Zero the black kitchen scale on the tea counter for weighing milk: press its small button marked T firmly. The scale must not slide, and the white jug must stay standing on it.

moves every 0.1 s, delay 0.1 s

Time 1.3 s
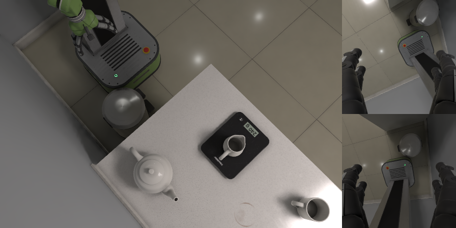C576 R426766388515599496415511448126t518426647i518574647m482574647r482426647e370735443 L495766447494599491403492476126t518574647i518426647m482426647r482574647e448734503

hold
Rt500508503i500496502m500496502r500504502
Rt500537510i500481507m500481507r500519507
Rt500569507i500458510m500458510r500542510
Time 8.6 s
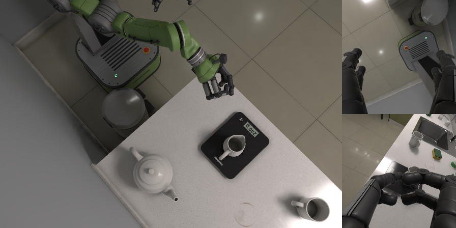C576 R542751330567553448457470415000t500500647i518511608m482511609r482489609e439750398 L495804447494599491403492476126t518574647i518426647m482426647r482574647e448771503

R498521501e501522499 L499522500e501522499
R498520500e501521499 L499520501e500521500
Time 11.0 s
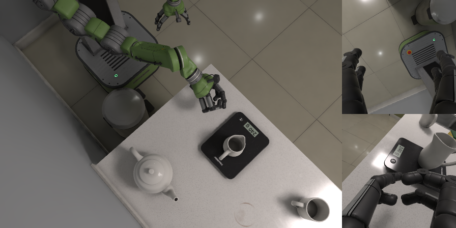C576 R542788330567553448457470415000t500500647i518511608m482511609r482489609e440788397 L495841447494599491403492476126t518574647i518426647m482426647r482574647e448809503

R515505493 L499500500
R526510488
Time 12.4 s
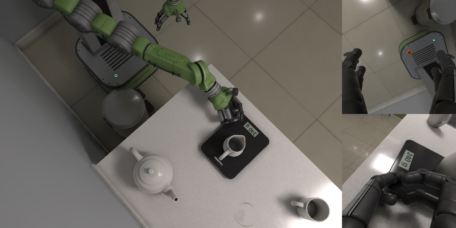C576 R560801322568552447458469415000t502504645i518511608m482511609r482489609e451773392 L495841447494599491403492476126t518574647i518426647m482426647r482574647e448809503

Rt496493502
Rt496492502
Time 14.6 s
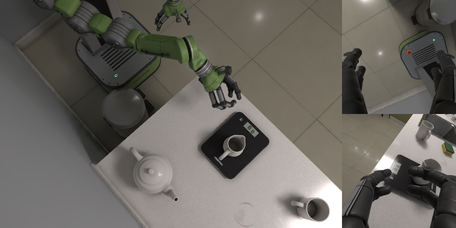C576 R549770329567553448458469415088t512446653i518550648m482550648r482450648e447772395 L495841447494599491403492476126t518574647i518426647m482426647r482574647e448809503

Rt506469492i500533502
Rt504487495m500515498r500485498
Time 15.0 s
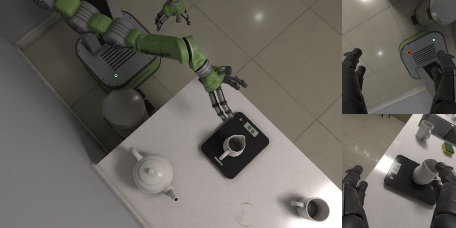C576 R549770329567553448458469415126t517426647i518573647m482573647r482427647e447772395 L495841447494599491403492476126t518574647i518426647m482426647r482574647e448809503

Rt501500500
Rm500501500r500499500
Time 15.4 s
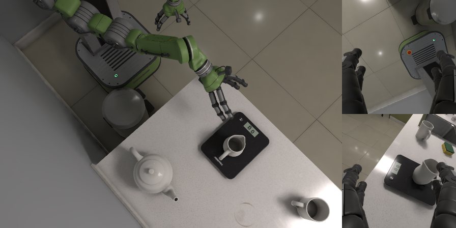C576 R549770329567553448458469415126t518426647i518574647m482574647r482426647e447772395 L495841447494599491403492476126t518574647i518426647m482426647r482574647e448809503

hold
hold
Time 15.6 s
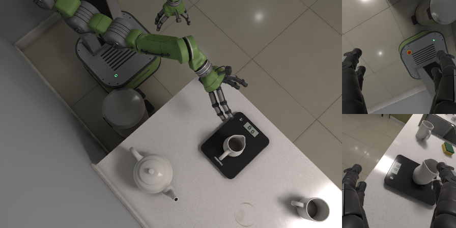C576 R549770329567553448458469415126t518426647i518574647m482574647r482426647e447772395 L495841447494599491403492476126t518574647i518426647m482426647r482574647e448809503

hold
hold
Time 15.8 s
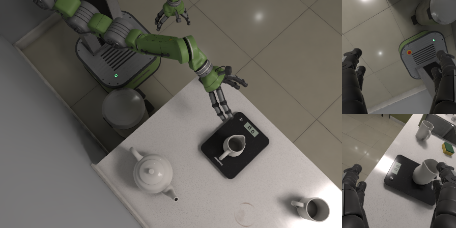C576 R549770329567553448458469415126t518426647i518574647m482574647r482426647e447772395 L495841447494599491403492476126t518574647i518426647m482426647r482574647e448809503

done
